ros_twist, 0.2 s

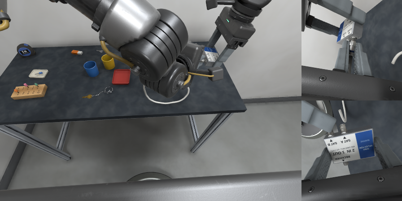R 491 -228 1045, 0 22 -98, 100 -1 0, 74. L 463 -174 1050, 66 -64 -39, -35 20 -92, 10. Camera 122 -4 1342, 57 -3 -82, -6 -100 0

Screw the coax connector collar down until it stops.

right_twist: {linear: {x: 0.000, y: 0.000, z: 0.000}, angular: {x: 0.00, y: 0.00, z: 0.00}}
right_gripper: {position: 0.065}
left_twist: {linear: {x: 0.000, y: 0.000, z: 0.000}, angular: {x: -0.01, y: 0.00, z: 0.00}}
left_gripper: {position: 0.000}
